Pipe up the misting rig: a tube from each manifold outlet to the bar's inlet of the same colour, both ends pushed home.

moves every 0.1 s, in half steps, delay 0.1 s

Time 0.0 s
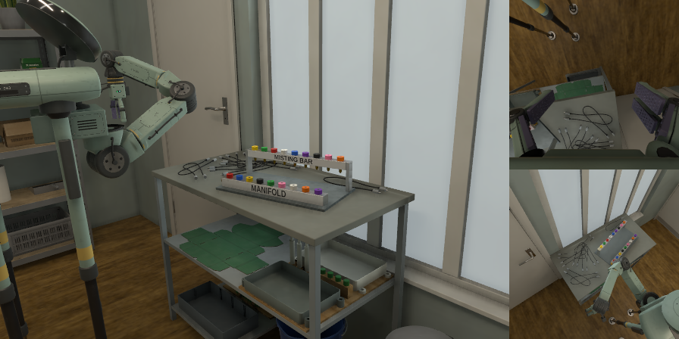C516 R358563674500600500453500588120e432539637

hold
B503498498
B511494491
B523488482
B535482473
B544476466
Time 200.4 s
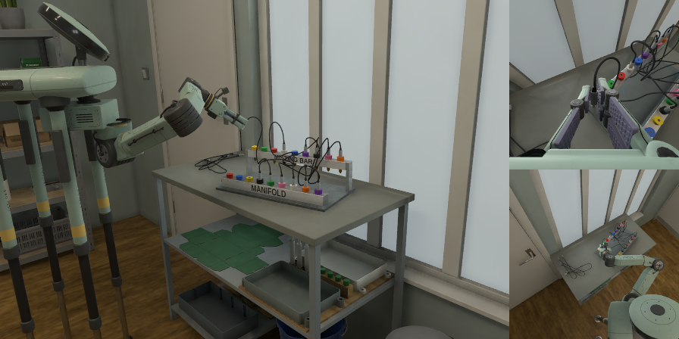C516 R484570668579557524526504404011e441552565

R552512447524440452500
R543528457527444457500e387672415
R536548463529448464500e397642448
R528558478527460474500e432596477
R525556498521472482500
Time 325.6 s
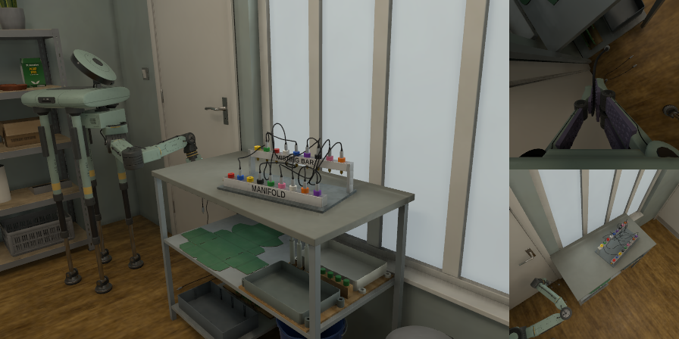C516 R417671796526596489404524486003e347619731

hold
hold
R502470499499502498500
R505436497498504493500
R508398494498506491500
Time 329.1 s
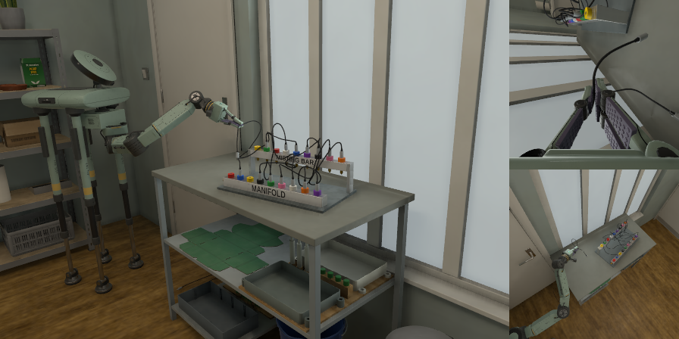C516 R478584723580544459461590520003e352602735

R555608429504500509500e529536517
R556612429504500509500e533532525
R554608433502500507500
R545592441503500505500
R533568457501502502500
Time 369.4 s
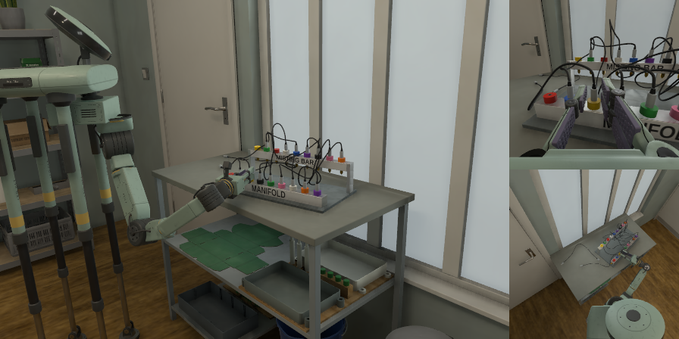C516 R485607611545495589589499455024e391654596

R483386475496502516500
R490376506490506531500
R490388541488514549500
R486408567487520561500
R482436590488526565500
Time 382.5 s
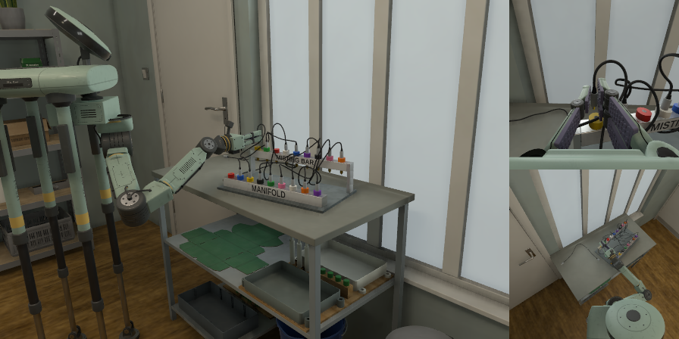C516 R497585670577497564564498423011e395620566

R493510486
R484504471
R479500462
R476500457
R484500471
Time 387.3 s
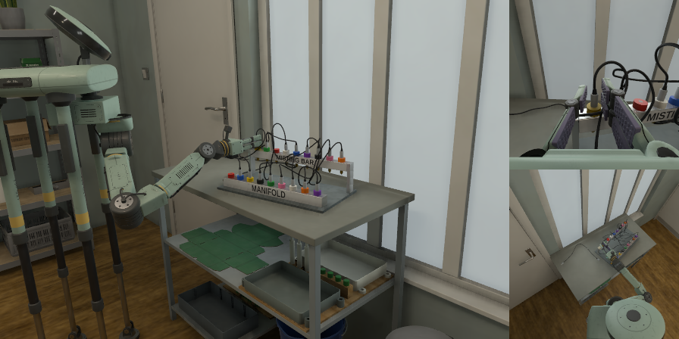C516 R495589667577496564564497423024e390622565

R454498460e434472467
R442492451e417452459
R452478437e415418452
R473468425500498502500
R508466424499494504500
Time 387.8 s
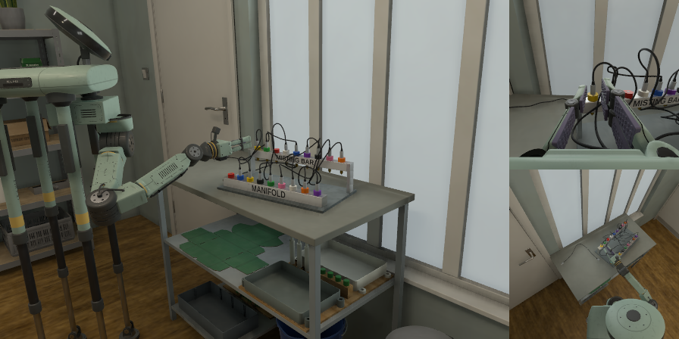C516 R483586653577496564564497423024e369605554

R537468427501494504500
R558476432501494502500
R569486437500494502500e536354513
R574494440500494502500e554386524
R576502442500494502500e560418525
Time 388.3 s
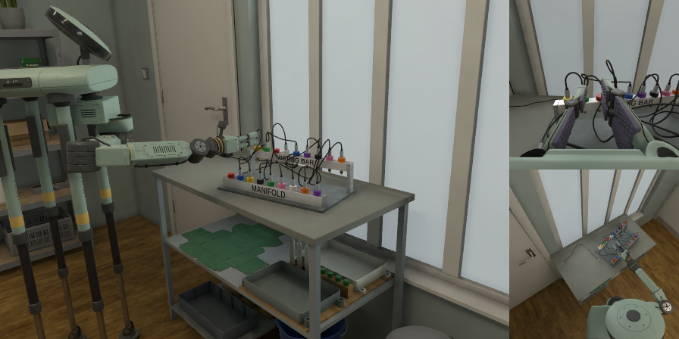C516 R495580635573499568568499427024e373562553

R577508447500494502500e566450524
R577516453501496502500e569480521
R581528471501498502500e576506519
R580538495500500502500e578526517
R567538521e568536515
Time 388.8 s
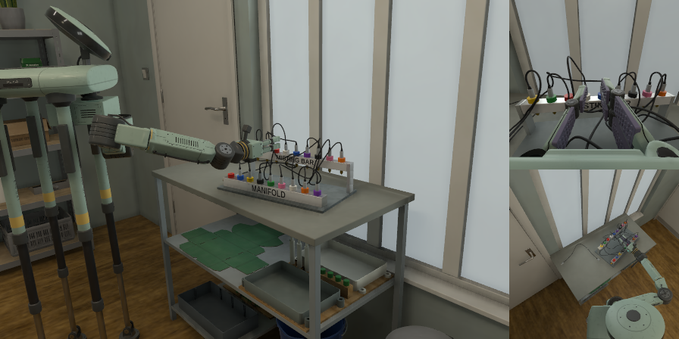C516 R514583623570500572572500430024e388555558

R549532537e553538511
R531518534e532530506
R519508523
R511504515
R506502508
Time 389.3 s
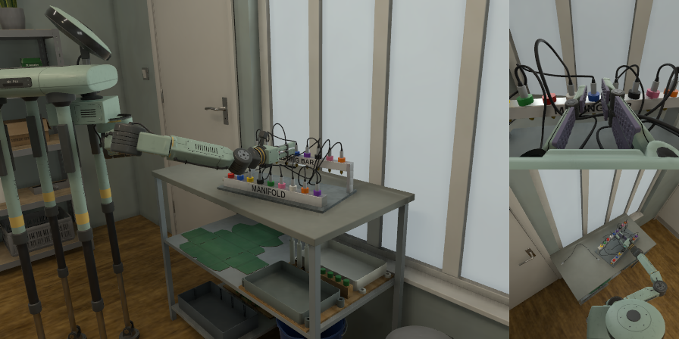C516 R526589629570500571571500430024e401562561

R503500503
hold
hold
R513498515
R526496529
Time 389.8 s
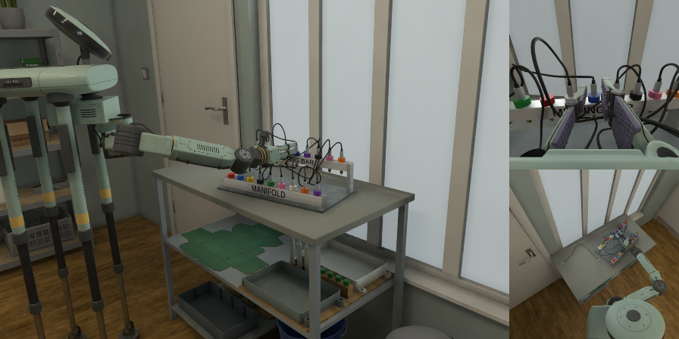C516 R527590630570501571571501430024e402563561

R527498531
R521500524
R515500514
R508500508
hold
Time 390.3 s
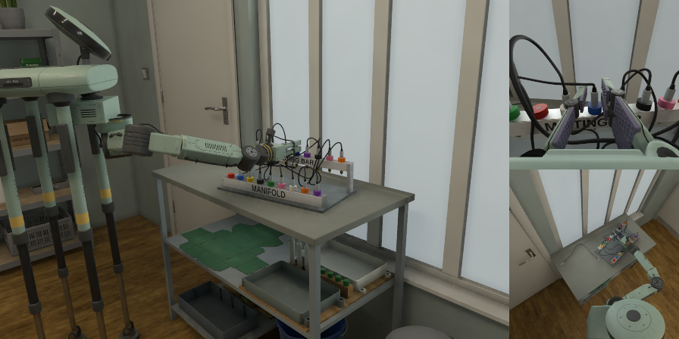C516 R533589637570500571571500430024e408564564

R502502500
hold
hold
hold
R500500500500500500476
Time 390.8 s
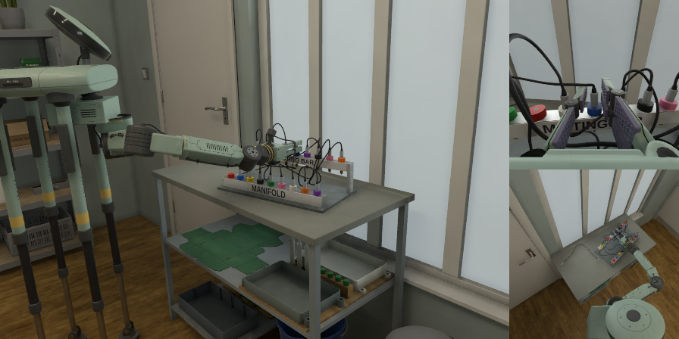C516 R533589637570500571571501430024e408564564

hold
hold
hold
hold
hold
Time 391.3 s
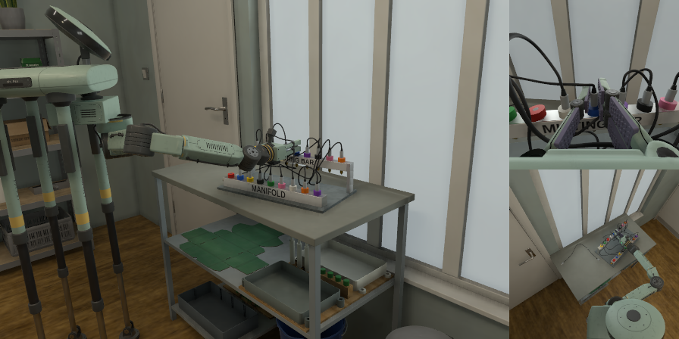C516 R534589637570501571571500430011e408564564

hold
R498500501
hold
hold
hold
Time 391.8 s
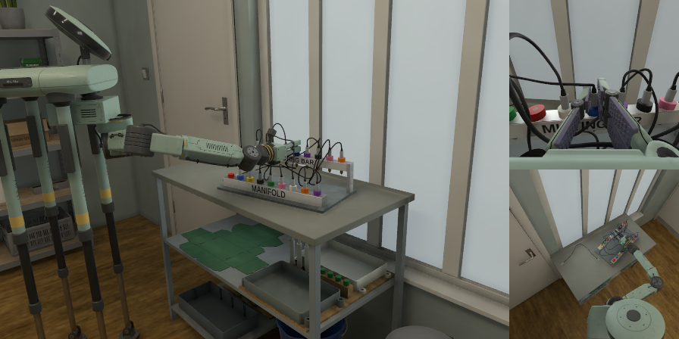C516 R534589637571501571571500429010e408564564

hold
R496502501505498497500
R494506499510498494500
R496514499507500498500
R498524500501500504500
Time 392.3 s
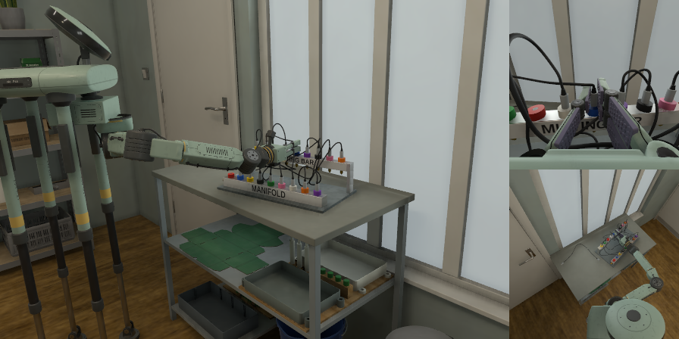C516 R533589637571495571571501429010e408569563

R500532500496500507500
R500540498496500509500
R500540498
R500538498496498507500
R498528500497498505500
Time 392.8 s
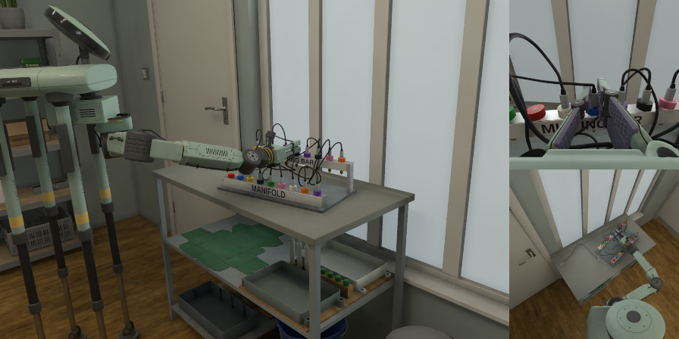C516 R533590637570496571571501430010e409569564

R498516500499500504500
R496506501502500500500
R496498501502498499500
R496496501
hold
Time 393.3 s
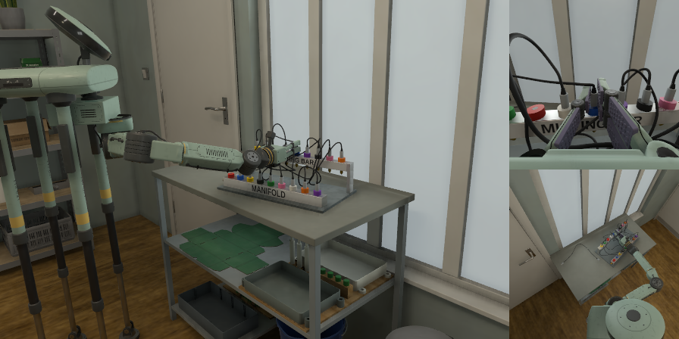C516 R533590637570495571571501430010e408569563

hold
R496496501502498499514
hold
hold
R498498501500500500500
R500502500
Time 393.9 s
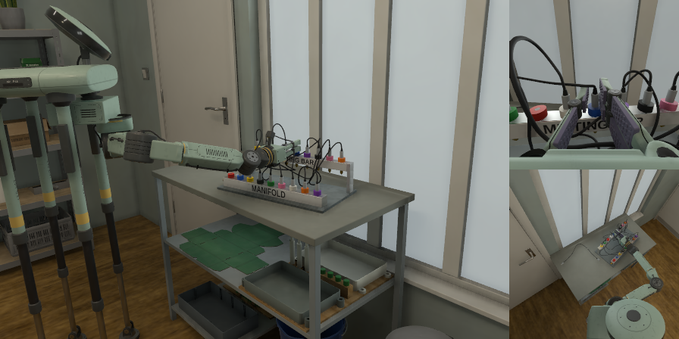C516 R533589637570494571572501430021e408569563

hold
hold
hold
R503494503
R505486505
R505476505
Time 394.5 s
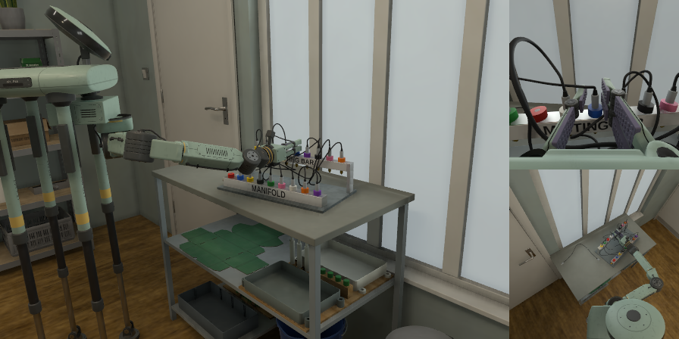C516 R533588637570495571571501430024e408569563

R504470501
R505466497
R505466495
R508476494
R506490491
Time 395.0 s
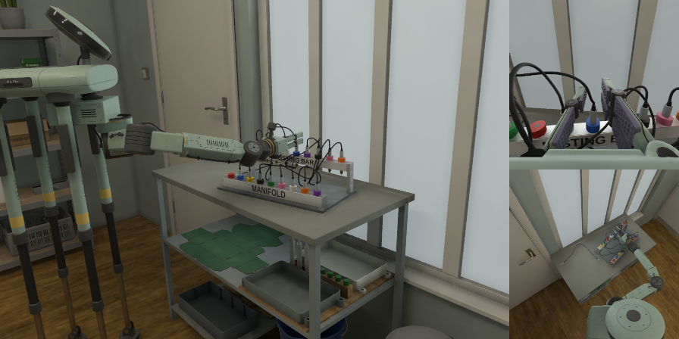C516 R535581637570495571571501430024e409563565

R495496486
R481496479
R465494467e464494481
R455492456e448492475
R452492453
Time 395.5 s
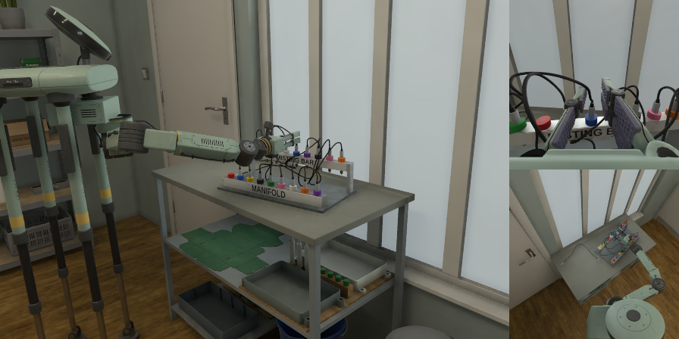C516 R530580631570495571571501430024e404561563

R456492454
R467494467
R480496481
R490500491
hold
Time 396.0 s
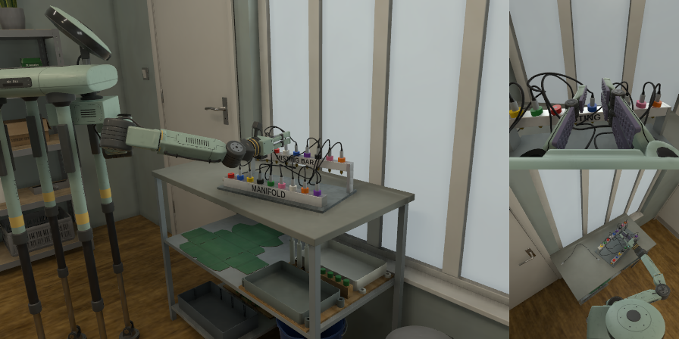C516 R521578622570495571571501430024e393558559

hold
hold
hold
hold
R488480514
R474458531
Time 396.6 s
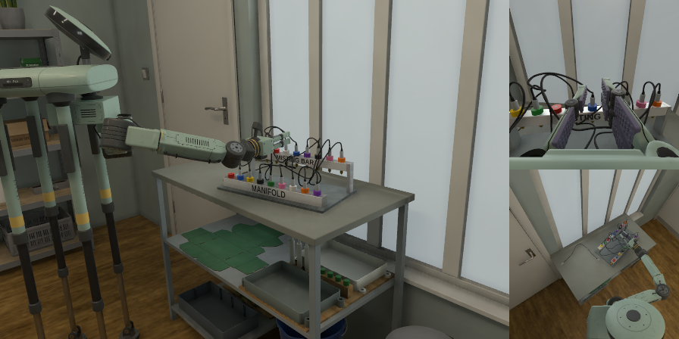C516 R521578623570495571571501430024e393558559

R454438553
R441430572
R434440593497504503500
R430458610492508508500
R431476613486512513500
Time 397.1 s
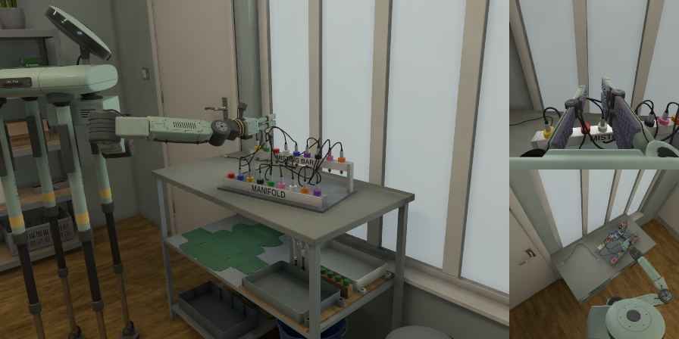C516 R507563641572497570570501428024e384552558

R436486610484516517500e532590485
R444494610487520526500e570558509
R452498610498526541500e596496536
R456504613507530555500e608438562
R460508612510534566500e610396589
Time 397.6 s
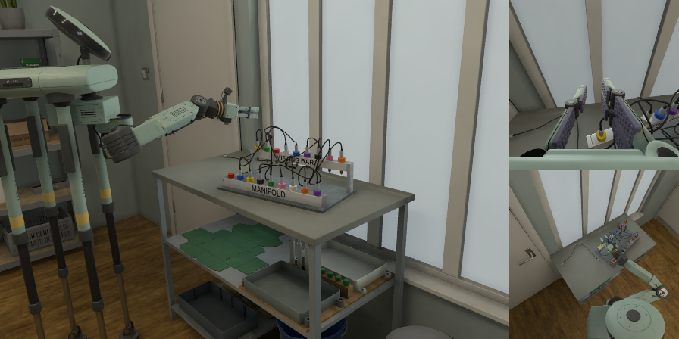C516 R492560671580522556554512417024e396565558

R464512604511536573500e615410609
R464516604508536576500e627444628
R465524601501534579500e626472642
R465530599495532579500e617488661
R464540596486530575500e591484667
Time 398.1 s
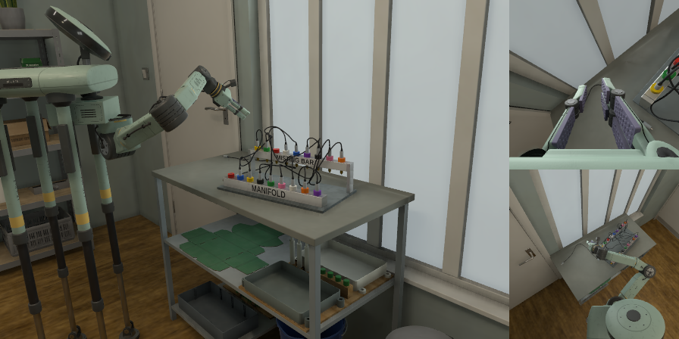C516 R483564699563570535507539408024e428547588

R464552596477528570500e565474672
R459558599468528564500e544476680
R456562603466528555500e529492684
R453568606475530543500
R450578609490536533500
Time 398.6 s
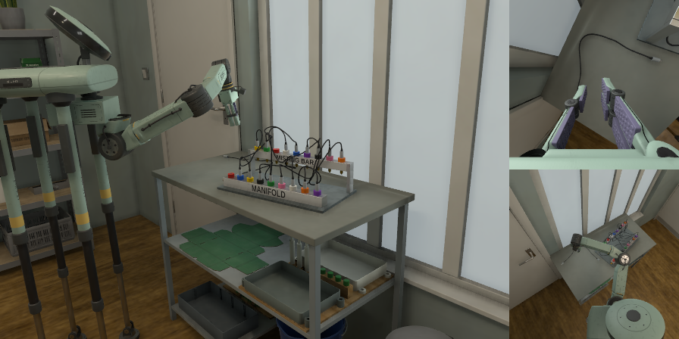C516 R472579725516599503465508407024e444543634

R450588603501534523500
R453596598504528516500
R464596586504518507500e501540562
R476590566
R485572546
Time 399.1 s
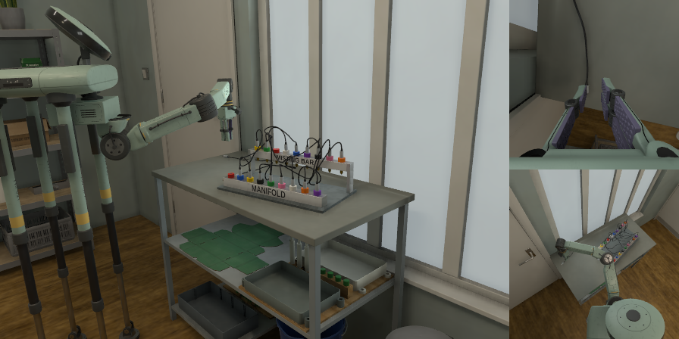C516 R460605752500600499443499418024e446555664

R491548529
R494528515502500500500
R498514508
R499506504
R500502502
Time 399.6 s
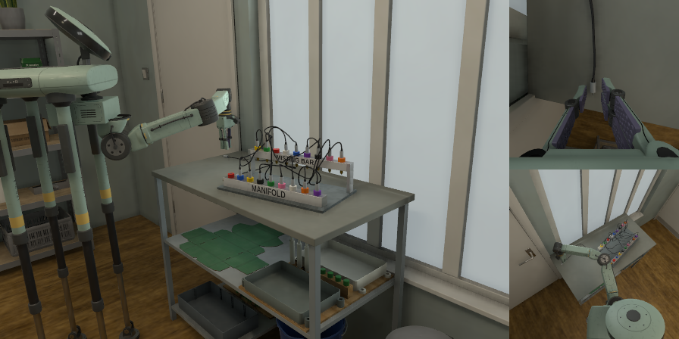C516 R459612756500600500443499418024e446558667

hold
hold
R501524502
R501546504500502498500
R501554502
R500542500
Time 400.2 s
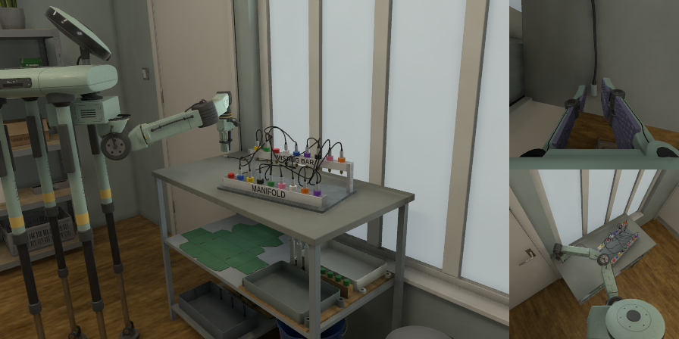C516 R459617756500600500442500418024e447561667

R500532500
R500520502
R500510500
R500504500
hold
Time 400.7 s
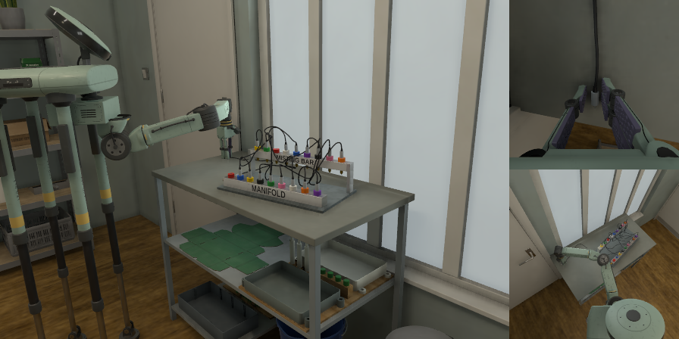C516 R459625757500600500442500418024e448564667

R500502500500500500476
hold
hold
hold
hold
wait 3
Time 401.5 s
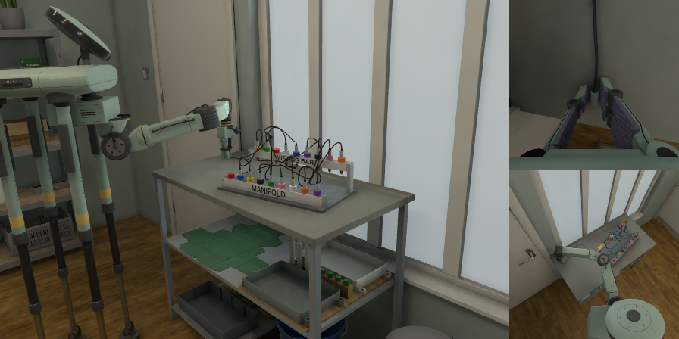C516 R459625757500600500442500418016e448564667

hold
hold
hold
hold
hold
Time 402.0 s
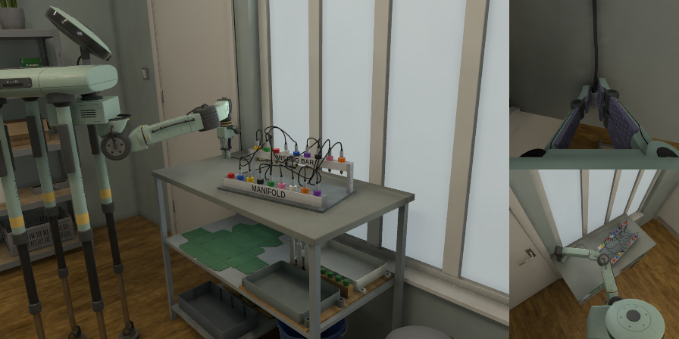C516 R459625757500600500442500418011e448564667

hold
R500474500
R500444498
R499410485
R497388468500498498500
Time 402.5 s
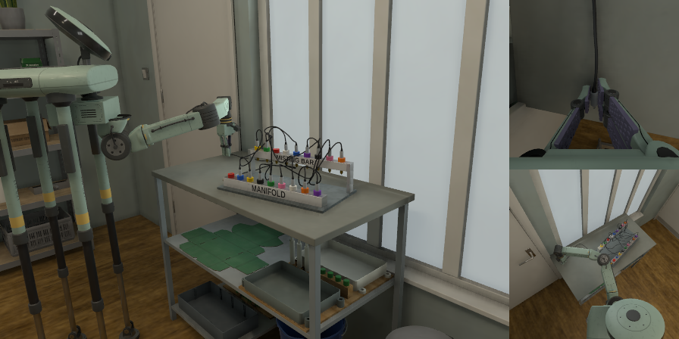C516 R459619756501600500442501418011e447561667

R497374454505482489500
R494372447510466478500
R493378445510454467500e493446420
R493384443507448463500e497468421
R494388441504446458500e491468420
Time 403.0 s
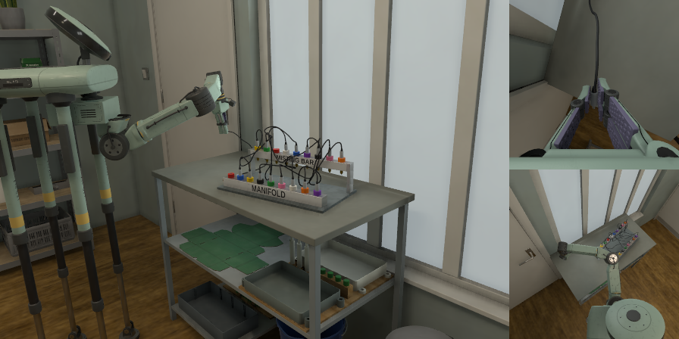C516 R458588745515599508462513409011e445545651

R492394442503446453500e492478424
R490398440498444450500e491488426
R491400438494446447500e486484422
R489402437489448444500e476476420
R486402439486450439500e472474421
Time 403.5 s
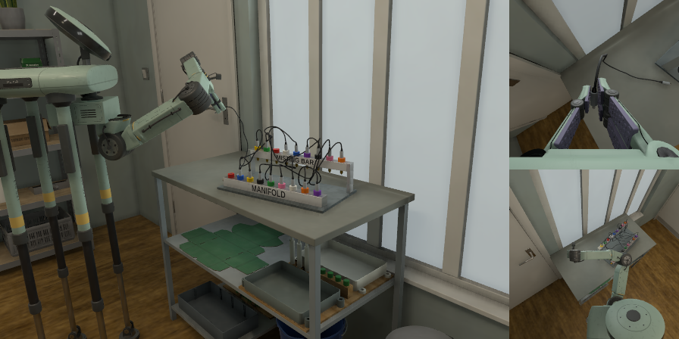C516 R455557727551582527524516404011e441538626

R487402443482454438500e469478426
R490398450481458436500e467480434
R489396460477464435500e468480445
R491390469474468432500e482490465
R492384475472472431500e490498481
